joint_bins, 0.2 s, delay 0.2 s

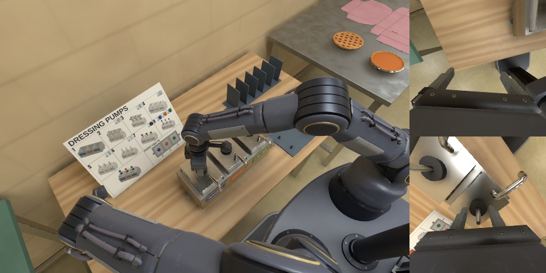R joints -55 71 -28 70 14 57 164, 465 151 174, 0 0 -100, -76 66 0, 50. L joints 9 9 -25 101 -14 60 -47, 359 448 303, 0 0 -100, -35 -94 0, 110. Torso joints 588. Base. Camera 157 346 906, 45 -32 -83, -64 -76 -5

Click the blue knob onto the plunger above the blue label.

134 103 129 156 117 120 92 116 128 128 128 128 128 128 128 254 128 128 128 128
